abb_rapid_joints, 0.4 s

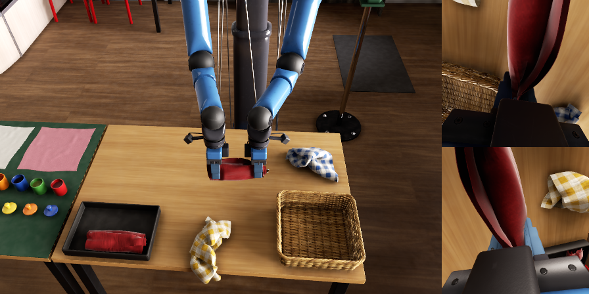R joints -14 25 74 -1 -90 -79, 602 -86 142, 15 2 -99, 99 6 15, 28. L joints -19 25 73 -3 -91 -68, 590 57 140, 13 2 -99, -99 -6 -14, 14. Torso joints 783. Base. Camera 1458 51 1156, -69 -9 -72, -10 99 -3
T_ROB_R: MoveAbsJ [-14.4,24.7,73.9,-1.0,-89.9,-79.1], vmax, fine, tool0;
T_ROB_R: g_MoveTo 27.6;
T_ROB_L: MoveAbsJ [-18.6,24.9,73.1,-3.3,-91.0,-68.2], vmax, fine, tool0;
T_ROB_L: g_MoveTo 14.1;
Set_torso [782.6];
Set_base [0.0,0.0,0.0];

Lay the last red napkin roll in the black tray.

T_ROB_R: MoveAbsJ [-12.4,34.6,61.6,-0.8,-83.7,-83.7], vmax, fine, tool0;
T_ROB_R: g_MoveTo 22.0;
T_ROB_L: MoveAbsJ [-17.9,34.5,61.5,-5.1,-85.0,-67.2], vmax, fine, tool0;
T_ROB_L: g_MoveTo 9.6;
